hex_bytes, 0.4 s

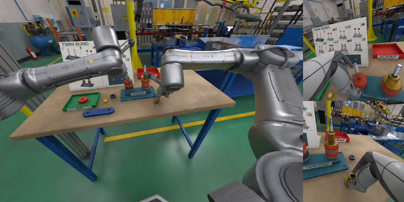R 39 338 449, -33 93 18, 47 0 88, 9, tips 16 32 134, 17 66 135, 7 49 68, -11 47 60. L -146 244 517, 28 93 24, 64 0 -77, 46, tips 12 -8 134, 16 -94 135, 6 -47 80, -11 -44 71. Base. Camera 371, 0 63 78, 100 0 0

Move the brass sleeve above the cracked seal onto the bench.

7FF8067ED800800800E5D7E66F18577D790485F8008008008008008007FB80D9718008008009D78097DA7FF800863800800800800800800800800800800
